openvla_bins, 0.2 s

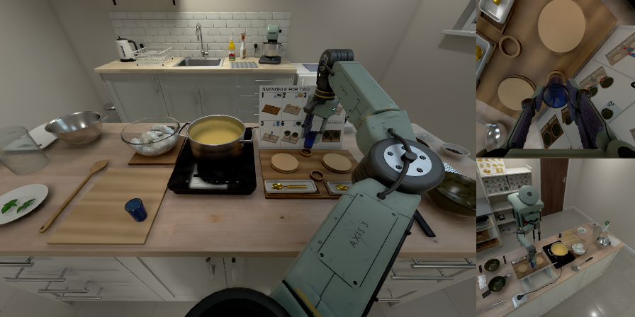R 277 -87 655, 0 77 64, -59 -52 62, 39. Base. Head 0 40. Camera 458, 0 -76 -64

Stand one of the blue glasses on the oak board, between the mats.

128 133 133 128 128 128 71 128 128 128 128 128
